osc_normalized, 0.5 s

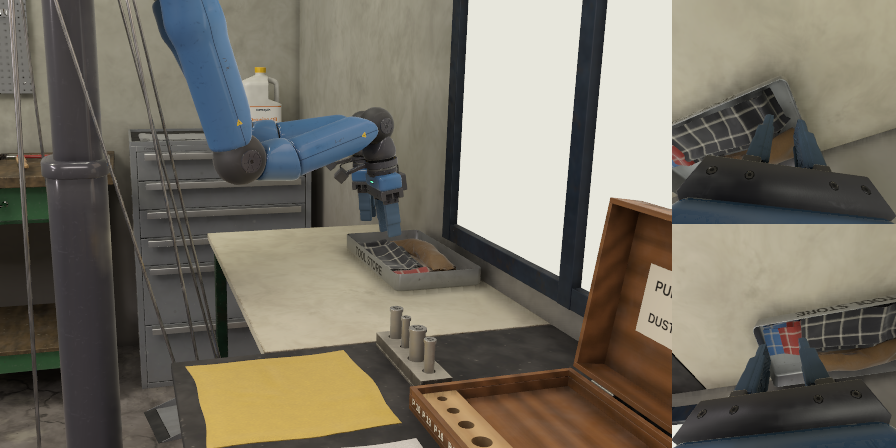R 512 -83 926, 17 0 -99, 0 100 0, 41. L 559 200 894, 8 1 -100, 55 84 5, 30. Base. Camera -31 -1522 1289, 27 93 -23, 96 -28 1

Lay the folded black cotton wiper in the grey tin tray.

[-0.019, -0.010, 0.010, -0.004, -0.013, 0.000, -0.73, -0.020, 0.003, 0.023, -0.001, -0.011, -0.008, -0.49, 0.000, 0.000, 0.000]
